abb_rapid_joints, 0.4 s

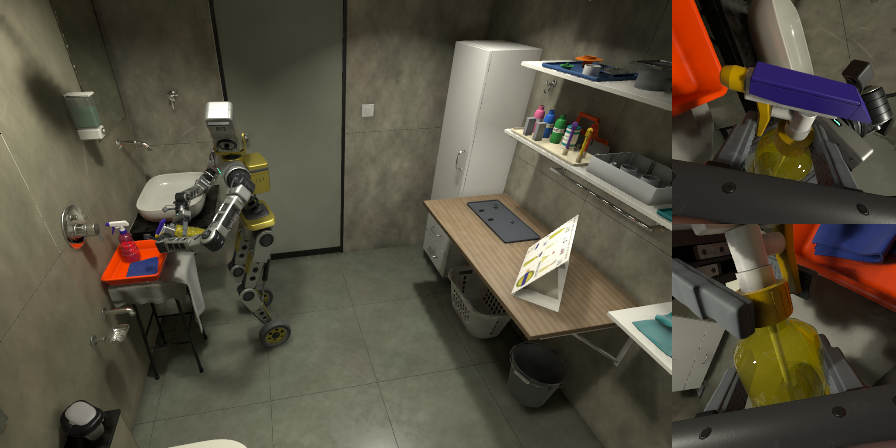R joints 22 32 -51 120 -132 58 34, 364 19 892, 25 71 -65, 50 -67 -54, 60. L joints 55 41 -82 86 -30 51 -42, 411 13 931, -17 -96 -23, -56 -10 82, 52. Torso joints 447. Base. Camera 364 1821 2003, -38 -75 -54, -89 45 0
T_ROB_R: MoveAbsJ [22.0,31.9,-50.6,120.2,-131.9,57.5,33.9], vmax, fine, tool0;
T_ROB_R: g_MoveTo 59.8;
T_ROB_L: MoveAbsJ [55.4,40.8,-81.8,86.3,-30.0,51.3,-42.1], vmax, fine, tool0;
T_ROB_L: g_MoveTo 51.7;
Set_torso [447.4];
Set_base [0.0,0.0,0.0];

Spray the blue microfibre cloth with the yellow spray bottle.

T_ROB_R: MoveAbsJ [22.0,32.1,-50.5,121.2,-132.0,57.7,34.1], vmax, fine, tool0;
T_ROB_R: g_MoveTo 50.3;
T_ROB_L: MoveAbsJ [55.4,40.8,-81.9,85.9,-30.3,50.9,-42.3], vmax, fine, tool0;
T_ROB_L: g_MoveTo 46.8;
Set_base [-0.3,0.0,0.0];
